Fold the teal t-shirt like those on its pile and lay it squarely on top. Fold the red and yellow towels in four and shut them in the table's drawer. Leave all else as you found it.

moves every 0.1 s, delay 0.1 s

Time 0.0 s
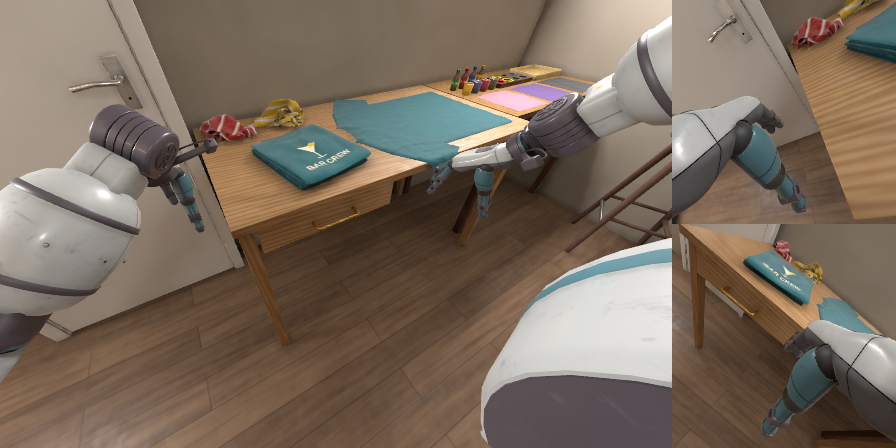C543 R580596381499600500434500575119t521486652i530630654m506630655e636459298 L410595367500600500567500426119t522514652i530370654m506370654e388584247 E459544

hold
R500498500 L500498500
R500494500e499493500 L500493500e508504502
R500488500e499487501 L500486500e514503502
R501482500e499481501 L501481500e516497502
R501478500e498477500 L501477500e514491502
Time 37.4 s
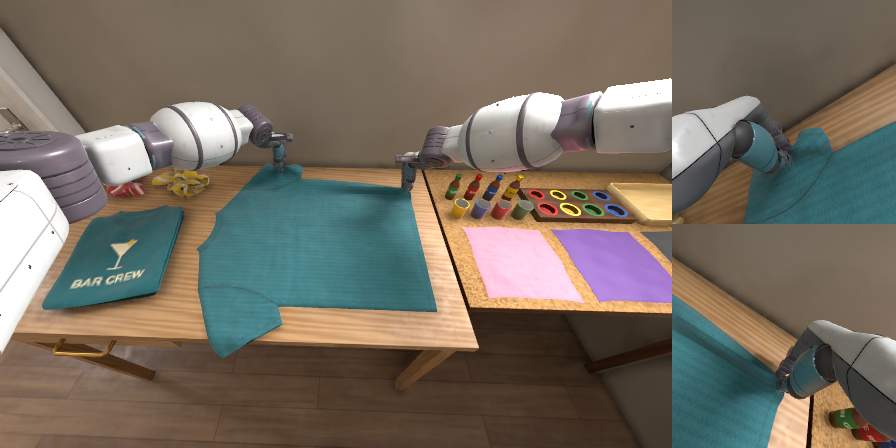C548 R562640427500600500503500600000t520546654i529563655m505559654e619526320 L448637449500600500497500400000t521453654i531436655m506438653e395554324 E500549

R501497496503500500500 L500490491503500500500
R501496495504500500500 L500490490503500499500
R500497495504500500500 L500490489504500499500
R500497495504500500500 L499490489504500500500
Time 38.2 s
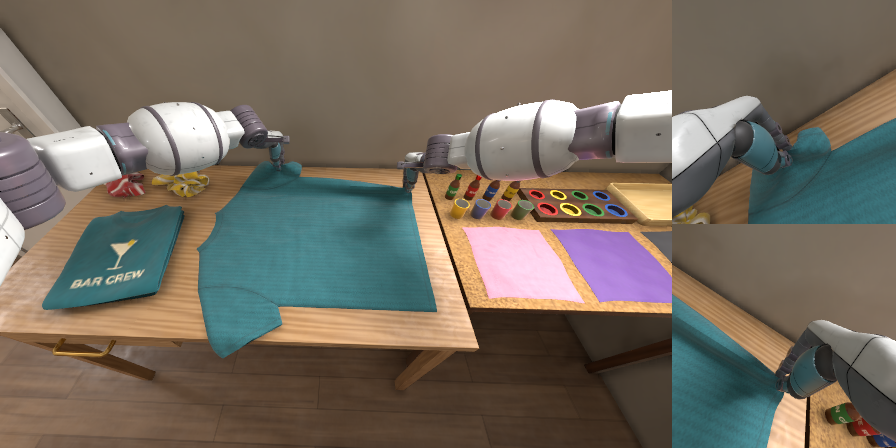C548 R562637423500600510503490599000t520546654i529563655m505559654e626527315 L448629441500599510497510401000t521453654i531436655m506438653e383551317 E500549

R500498491505500500500 L499492480505500499500e480498486
R500497491505500499500 L499492479505500499500
R500499489506500499500 L499492477505500500500
R500499488506500500500 L499494474505500500500
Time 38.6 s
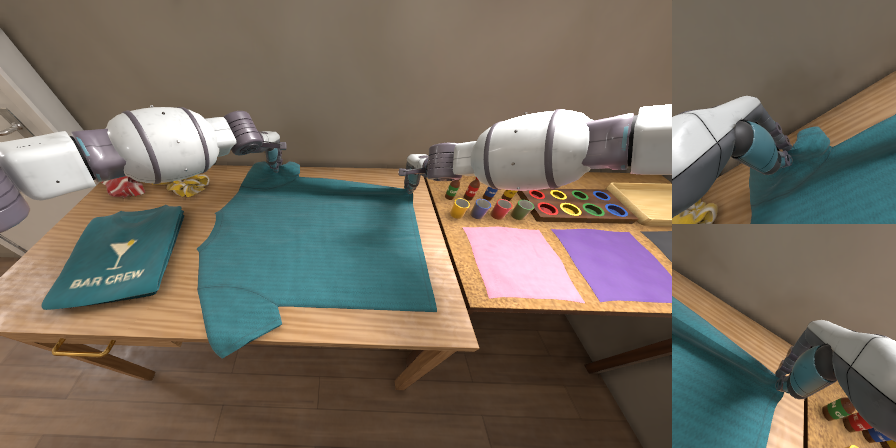C548 R563636421500599516503484599000t520546654i529563655m505559654e631529311 L447625435501599517498517401000t521453654i531436655m506438653e374550311 E500549

R500499487506500500500e512507490 L500494473506501500500
R500498487507500500500e509502492 L499495472506500500500
R500500487507500500500e508502493 L499497472506500499500
R499500488506499500500e507502493 L499499473506500499500e483505481
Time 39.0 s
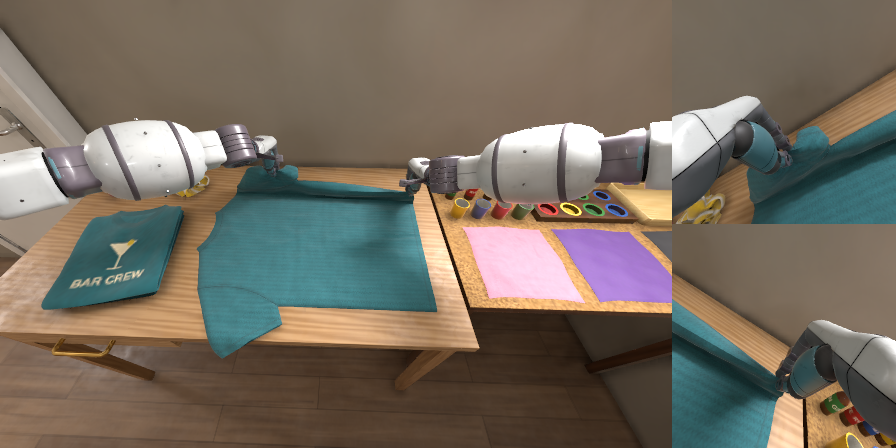C548 R562635415501597526503474596000t520546654i529563655m505559654e636531307 L447622423500596526497526404000t521453654i531436655m506438653e366551303 E500549

R500502487506500499500e506504494 L499503472506500500500e484506481
R500501487507500499500e506503494 L499504473506500500500e485507481
R500505486506500500500e505505496 L499510471506500500500e486511481
R499505488506500500500e503504497 L499509473506500500500
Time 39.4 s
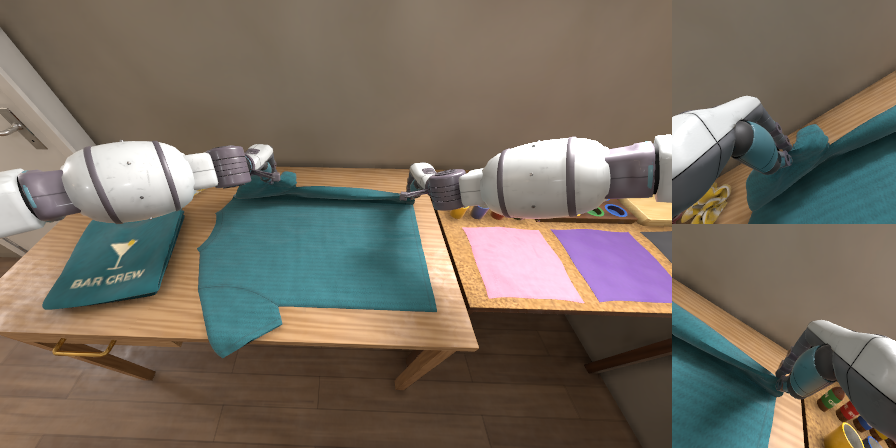C548 R563635411501594535503465594000t520546654i529563655m505559654e639533305 L447622412501594535498535406000t521453654i531436655m506438653e359555296 E500549

R499504489506500500500e503504497 L499510473506500500500
R499505488506500499500e501504499 L499511475506500500500
R500506488506500499500e501505499 L499512476505500499500
R499505490506500500500e500504500 L500511478505501499500
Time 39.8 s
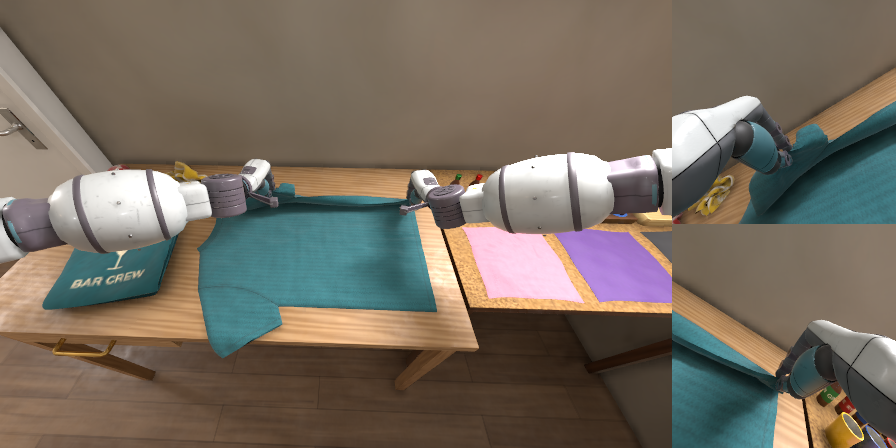C548 R562637407501591542503458591000t520546654i529563655m505559654e640535304 L447626403501591543498543410000t521453654i531436655m506438653e354559288 E500549

R500505491505500500500e499502501 L499512480505500500500
R500506491504500500500e498501502 L499513481504500500500
R499505492504500500500e498501502 L500513483504500500500
R500505493504500500500e497500503 L500513485504500500500
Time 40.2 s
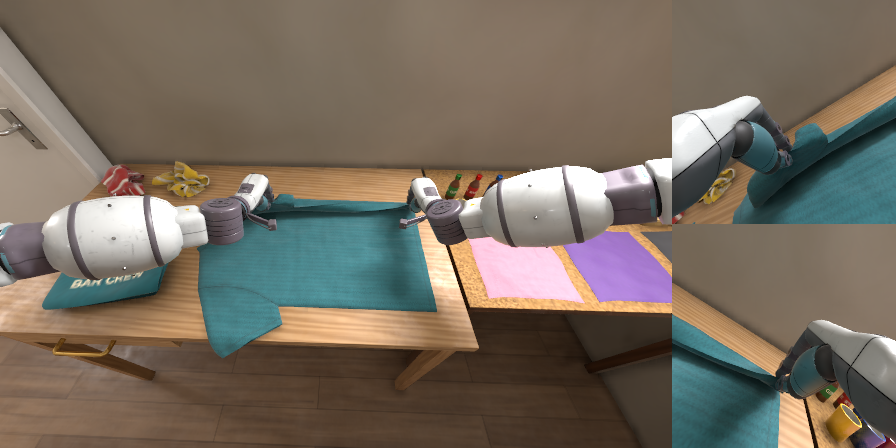C548 R562639402501587549502451587000t520546654i529563655m505559654e640535304 L446630394501587549498549413000t521453654i531436655m506438653e352564283 E500549

R500506493503500500500e496500504 L499514486503500500500
R500505494503500500500e495499505 L499513487503500500500
R499505494503500499500e495499505 L500513488503500500500
R499506495503500499500e494500506 L500513489503500500500
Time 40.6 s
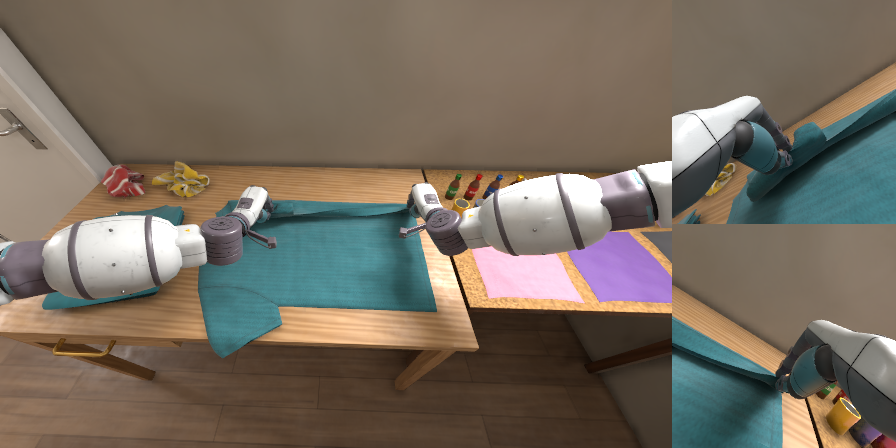C548 R562641399501584554503446584000t520546654i529563655m505559654e638535305 L446636387501584554498554416000t521453654i531436655m506438653e350567279 E500549

R500505496e496502504 L500511491502500500500
R500505496502500500500e499504501 L499511492502500500500
L500506496
L500502498
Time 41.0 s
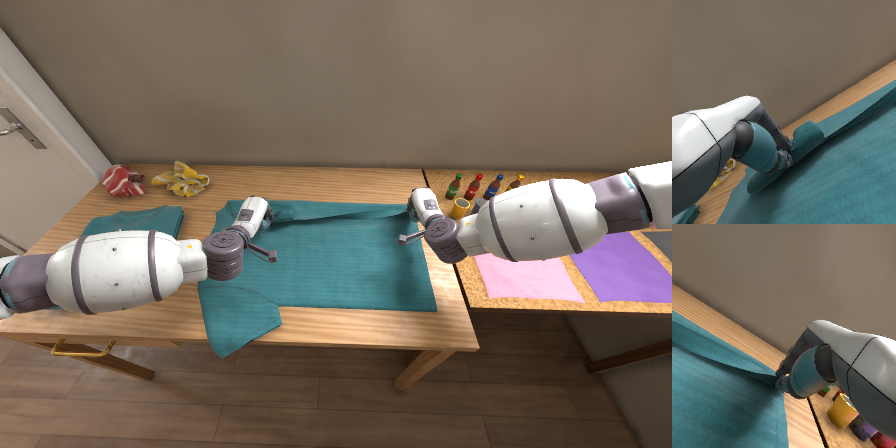C548 R562643397502582557502443582000t520546654i529563655m505559654e637536306 L446640383501582557498557418000t521453654i531436655m506438653e350571277 E500549

R500501500
hold
hold
hold
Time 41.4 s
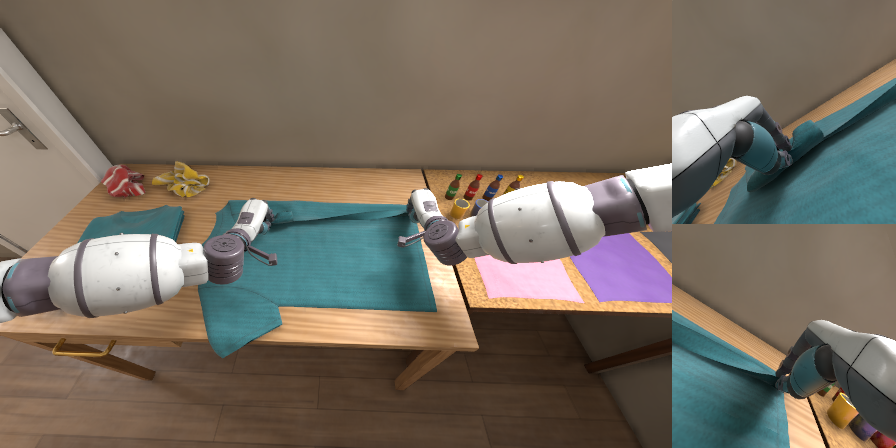C548 R562643398502582557502443582000t520546654i529563655m505559654e637537307 L446641383501582557498557418000t521453654i531436655m506438653e350571277 E500549

hold
R500499500 L500499500
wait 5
R500502499501500500500 L500503498501500500500
R500503497502500500500 L500506496502500500500
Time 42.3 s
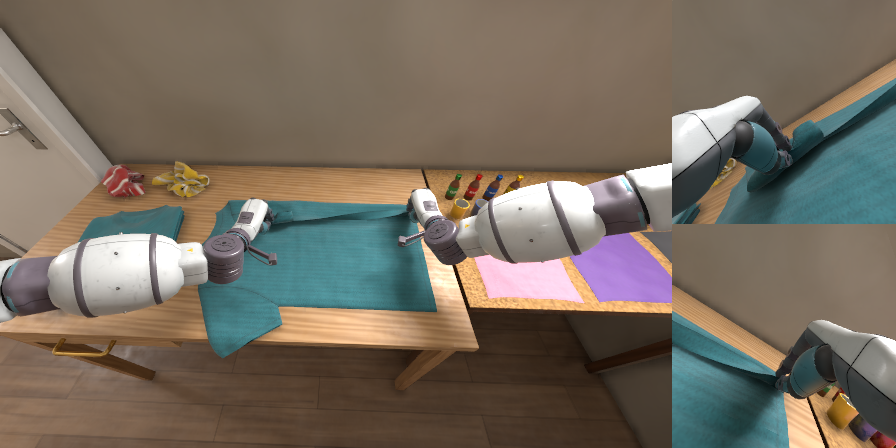C548 R562643398502582557502443582000t520546654i529563655m505559654e637536307 L446641383501582557498557418000t521453654i531436655m506438653e350571277 E500549

R500505496503500500500 L500509495502500500500
R500505496503500500500 L500510494503500500500
R500506496503500500500 L500510494503500500500
R500505496 L500508495
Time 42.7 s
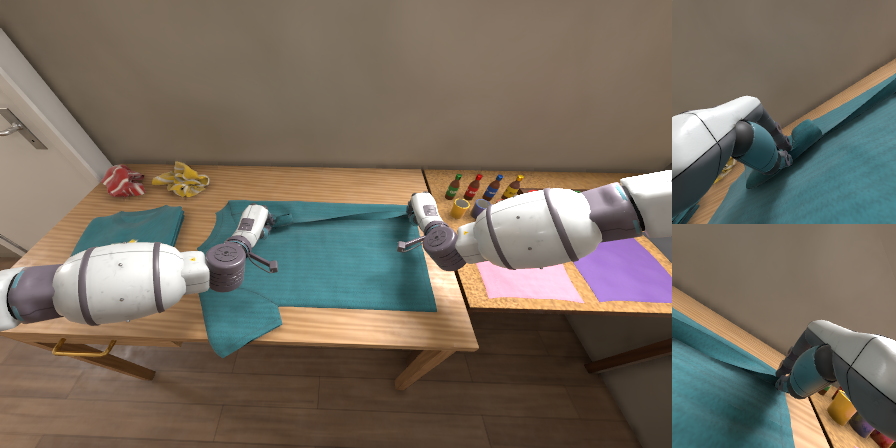C548 R562645396501580560502440580000t520546654i529563655m505559654e637539306 L446644381501580560498560420000t521453654i531436655m506438653e350574276 E500549

L499504498501500500500
hold
L500500500
hold
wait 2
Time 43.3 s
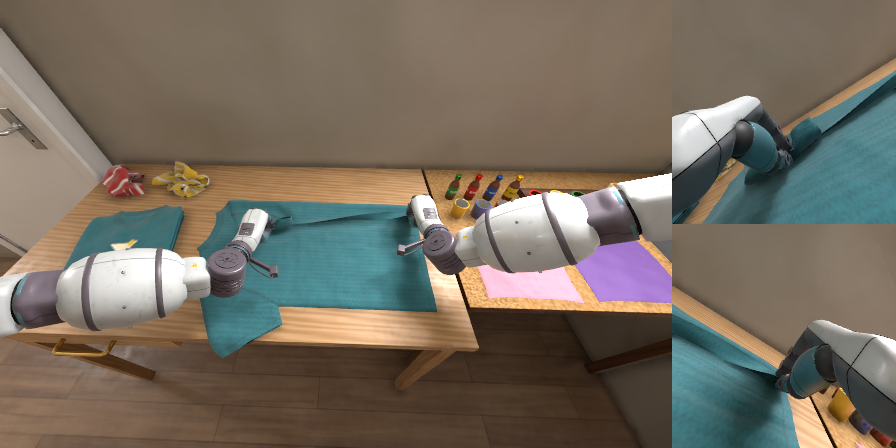C548 R562645395501579561502439579000t520546654i529563655m505559654e637540306 L446646380501579561498561421000t521453654i531436655m506438653e351575275 E500549

R500500499t505532487i500479491m502492496 L500499499t504469487i498522490m500507496
R500499499t503518493i501492496m501503498 L499499498t503483493i499508496m500497499
R500499498t502495498i501512500m500516500 L499499498t501505498i500489499m500483501
R500498498t501483500i501521501m500522501 L500499498t501519500i500479500m500477502
R500498497t501479500i500523499m500518500 L500498497t501522501i499479500m500480501
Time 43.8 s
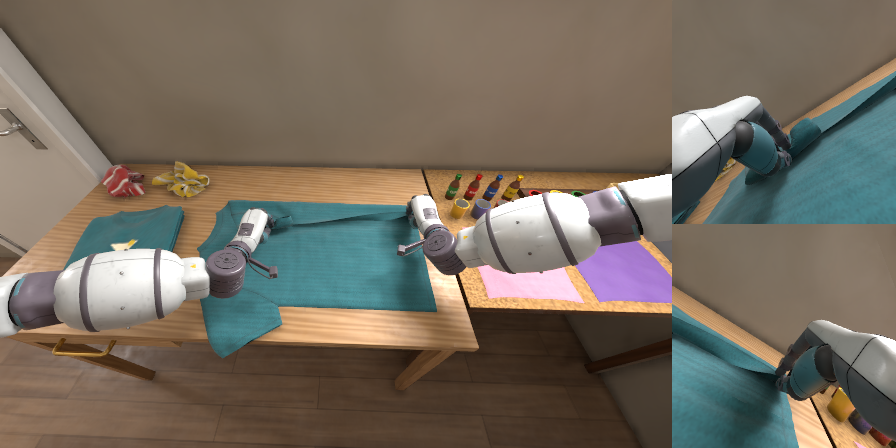C548 R562645395501579561502439579002t521546652i530569655m506569654e637540306 L446645380501579561498561421002t521452652i530431655m506428653e350575274 E500549

R500498497t500484500m500515500 L500498497i499484500
R500499496t500492500i500506499m500508500 L500498497t500506500i500495499m500496500
R500499497t500494501m500504501 L500499496t500504500
R500499497t500494501e498496502 L500498497
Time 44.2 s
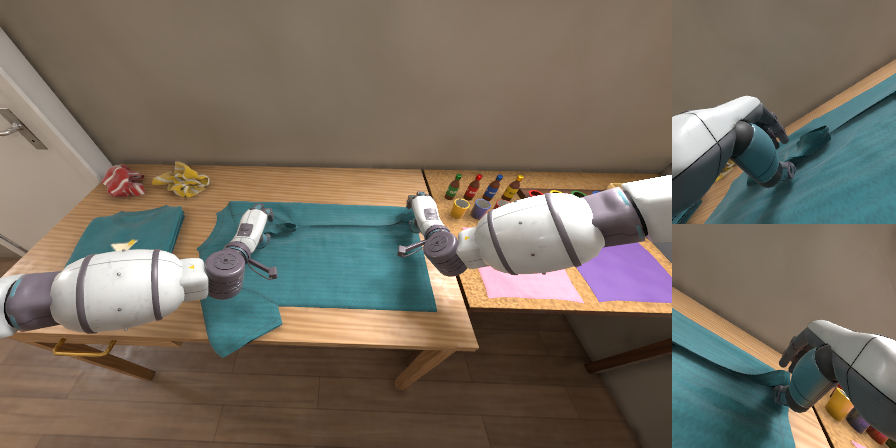C548 R562644394501579561502439579037t522531652i530588654m506587654e638540306 L446644379501579561498561421037t521470653i530413654m506413654e350575274 E500549

R500499497e495492505 L500498497
R499498497t499495501e494491506 L500498497
R500499497e493493506 L500498497t500499500
R500498498t499497501e497494503 L500498498
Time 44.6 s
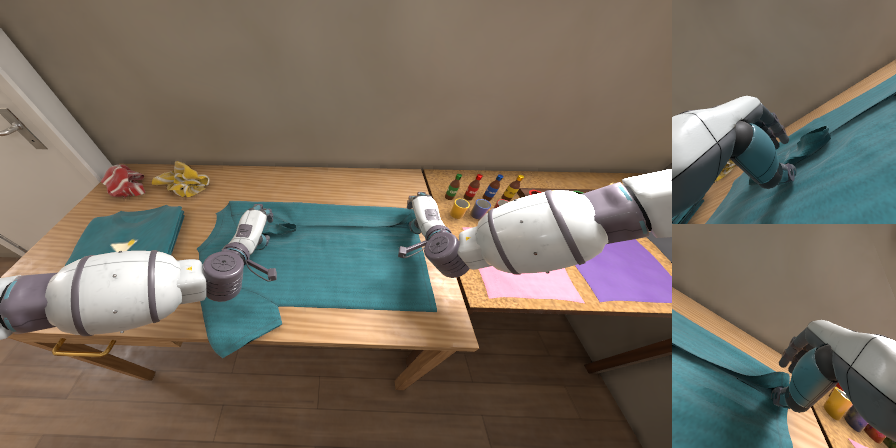C548 R562643392501579561502439579040t522527653i530588654m506587655e637537307 L446643377501579561498561421039t521473653i530413654m506413654e349574273 E500549

R500499499e499497501
R500500499t500499500 L500500499
Rt499500500
hold
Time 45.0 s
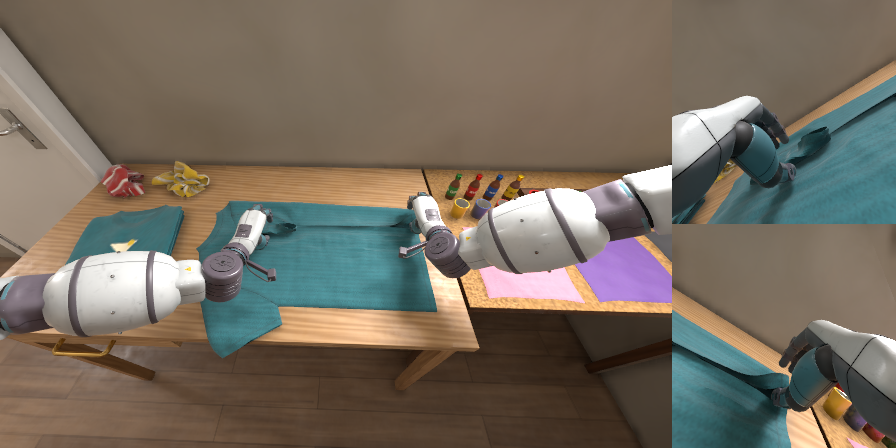C548 R562643392501579561502439579041t521526654i530588654m506587655e636535307 L446643376501579561498561421038t521472653i530413654m506413654e349574272 E500549

Rt500501500
hold
R500500498498500500500t500501500 L500500497498500500500
R500499494495500500500t500501500 L500499494495500500500
R500498491492500500500t500501500 L500498492492500500500
R499498489491500500500t500501500 L501497490491500500500e496487502
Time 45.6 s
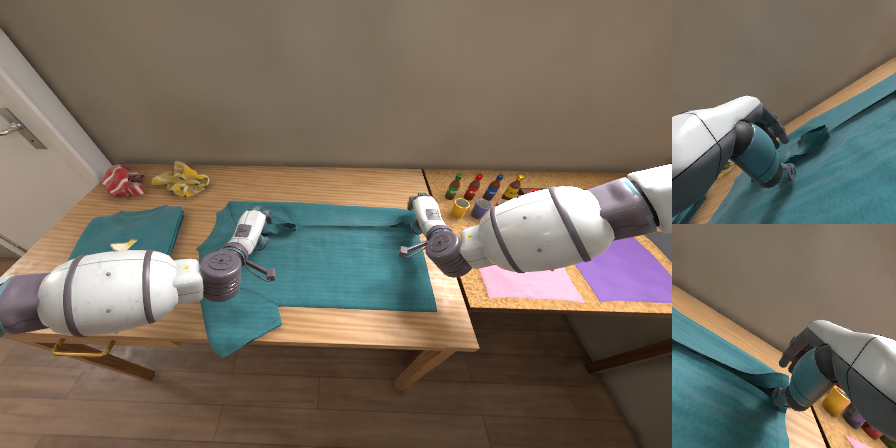C548 R562643390502582558502442582039t521528654i530588654m506587655e637534307 L446643375501582558498558418038t521471653i530413654m506413654e348573272 E500549

R499498487490500501500 L501496488489500500500
R499498485488500501500 L501496487488500501500
R499496483488500501500 L500495487488500501500
R499495482487500500500e502477495 L500494485488500500500
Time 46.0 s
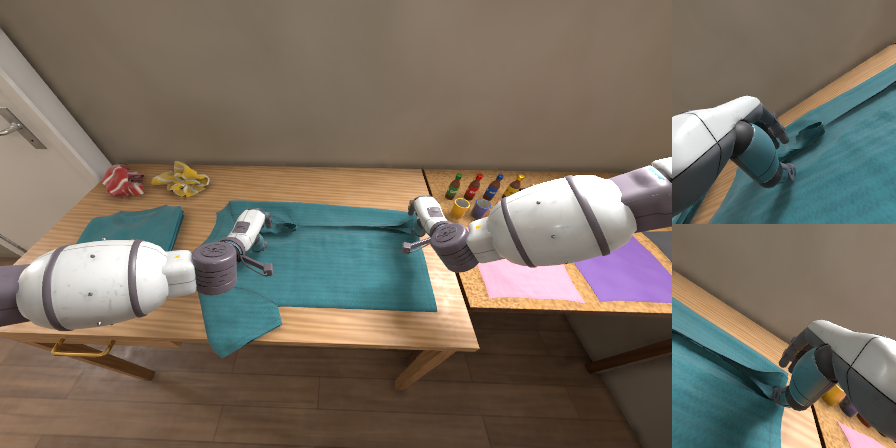C548 R562642384501589545503455589038t521529654i530588654m506587655e639528304 L446642369501589545497545411038t521471653i530413654m506413654e347568272 E500549

R499493482487500500500e500474496 L499493485487500500500
R498491482488500501500e499473496 L500492485488500500500
R499493482489500501500e500478495 L499493486489500501500
R499490484490500500500 L499491487490500501500
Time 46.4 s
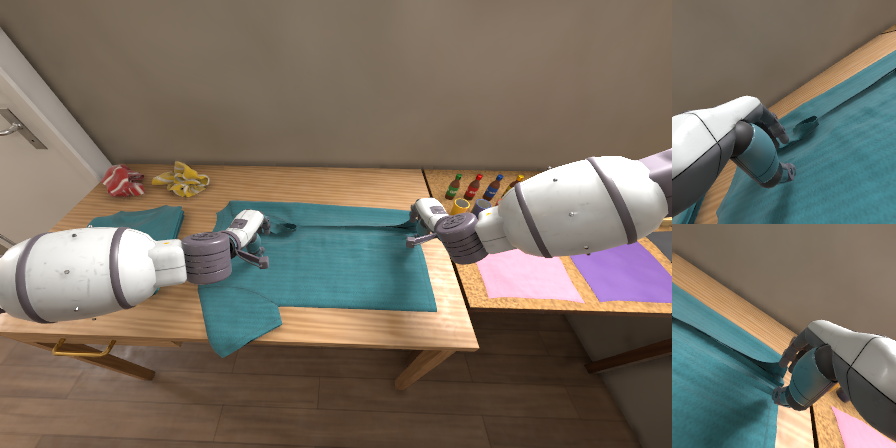C548 R561640375500596529503471596038t521529654i530588654m506587655e639519303 L446640362501596529498529404038t521471653i530413654m506413654e345563272 E500549

R500491486491500500500 L499492488491500501500
R499493487492500500500 L500494490492500500500
R499496493 L500496495
R499498498498500500500
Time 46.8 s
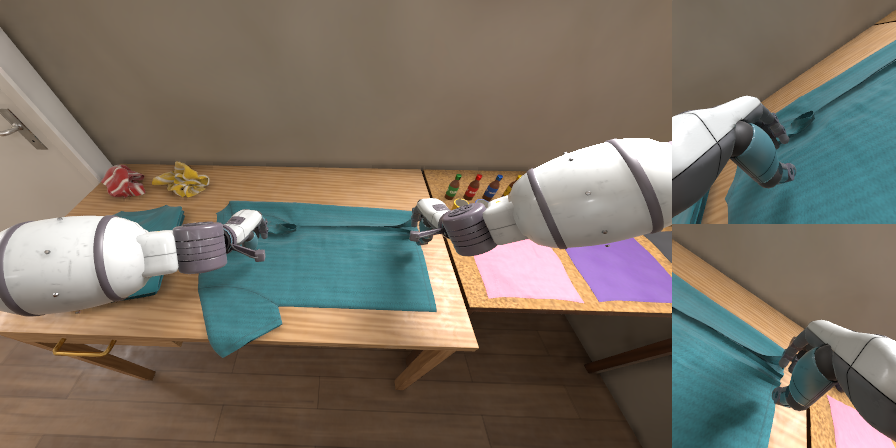C548 R561637370500598519503481598038t521529654i530588654m506587655e640512301 L446637358500598519498519402038t521471653i530413654m506413654e344559272 E500549

R500500500
hold
hold
hold
R500497501e504502497 L500497500e500504497
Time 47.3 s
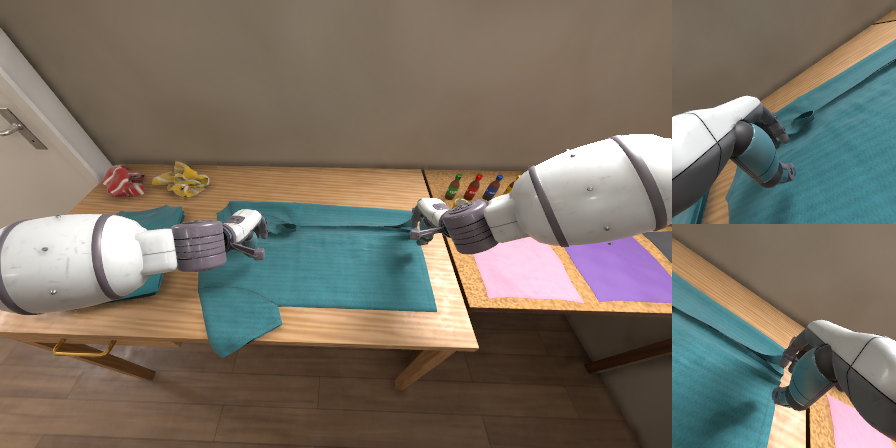C548 R561637369500598517503483598038t521529654i530588654m506587655e639510300 L446637357501598518497518402038t521471653i530413654m506413654e344558272 E500549

R500489502501500500500e510504490 L500489501e500510490
R501479502e513499486 L500479502501500500500e501511483
R501469502501500500500e511490484 L500470502e503507480
R500465501501500500500e507482484 L500466501502500500500e505503480
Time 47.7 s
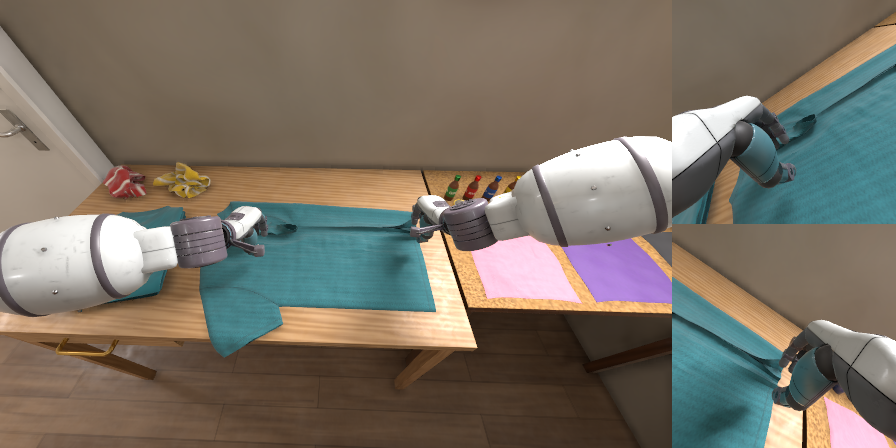C548 R561635371500598518503482598038t521529654i530588654m506587655e643514298 L446635359501598518498518402038t521471653i530413654m506413654e344564269 E500549

R500469500501500500500e503480487 L500470500e506499483
R500474500e500479489 L500474501e506496485
R500477500e498479491 L500477501e507494486
R501479501e496479491 L501479500e508494486
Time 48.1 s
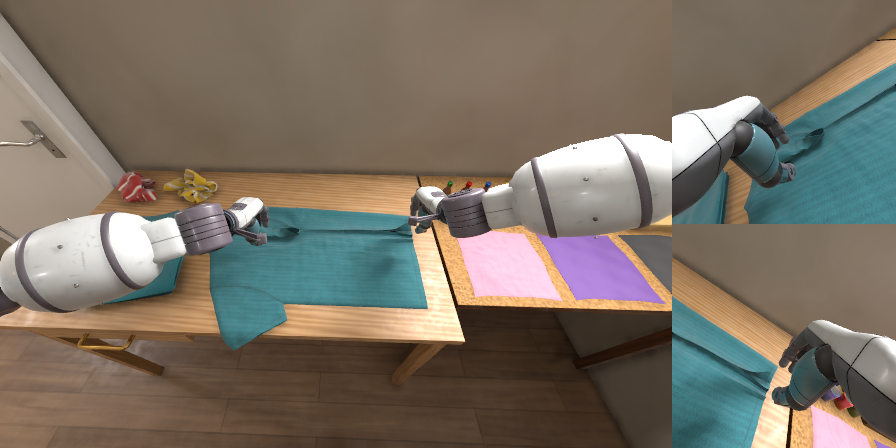C548 R561634379501598520503480598038t521529654i530588654m506587655e644518300 L446634367500598520498520402038t521471653i530413654m506413654e346576270 E500549

R501481499e495480491 L500482499e509497484
R500486498e493482491 L500486498e511502482
R500495496499500500500e490486493 L500494497499500500500e513507480
R500506496498500500500e491494498 L500504496498500500500e512516483
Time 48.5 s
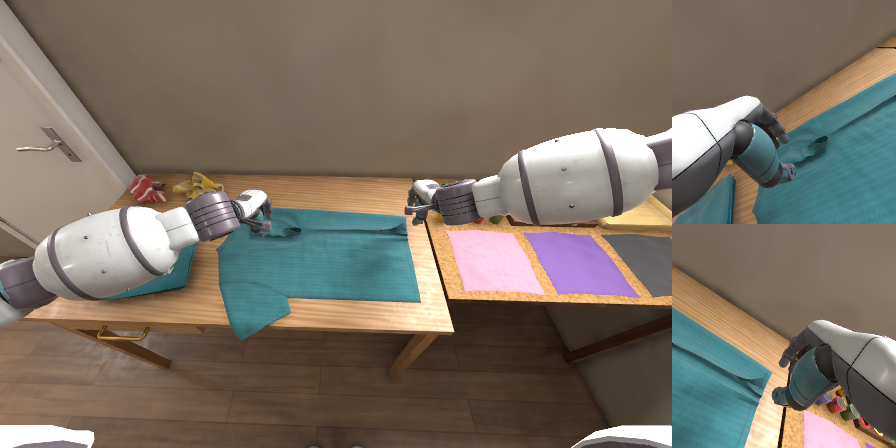C548 R561636388501598520503480598038t521529654i530588654m506587655e642519304 L446636376501598519498520402038t521471653i530413654m506413654e350584272 E500549

R500508497498500500500 L500508498e508515490
Le503510497
R500496503
hold
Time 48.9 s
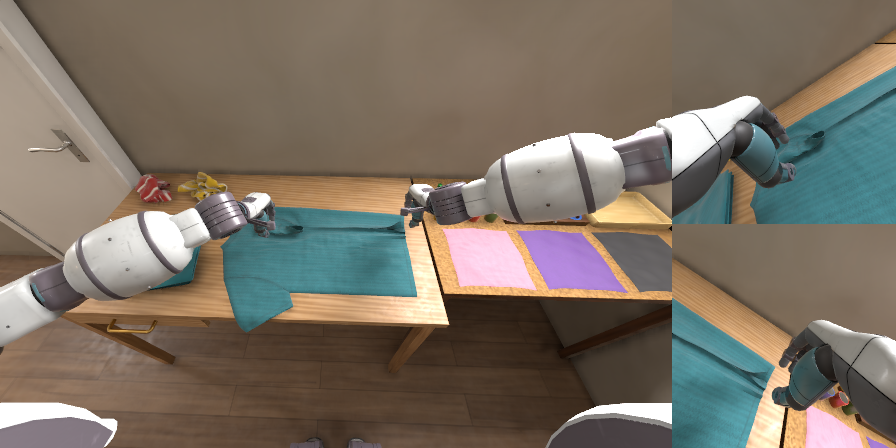C548 R561644393501599517503483599038t521529654i530588654m506587655e640523312 L446643381501599517498517401038t521471653i530413654m506413654e353594274 E500549

hold
R500497500
R502497501
R505497500
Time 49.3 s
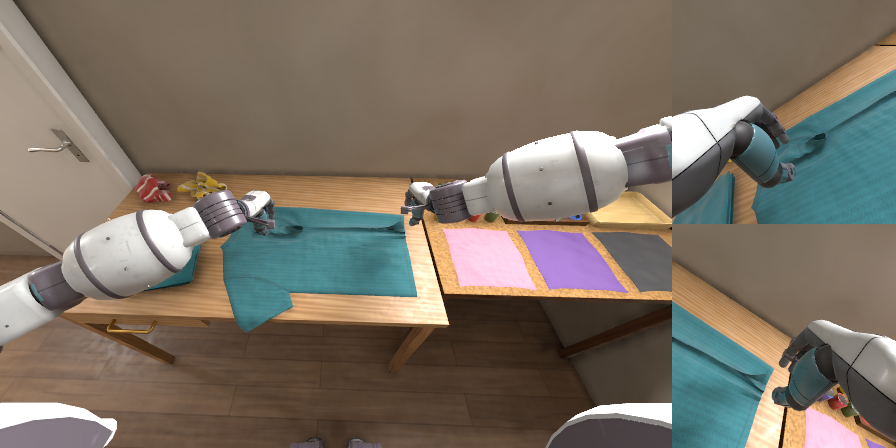C548 R561642393501598518503482598038t521529654i530588654m506587655e640522311 L446642381501598518498518402038t521471653i530413654m506413654e353594274 E500549

R509497499
R512495498500501500500
R514495497e506493492
R516494497499501500500e506491491
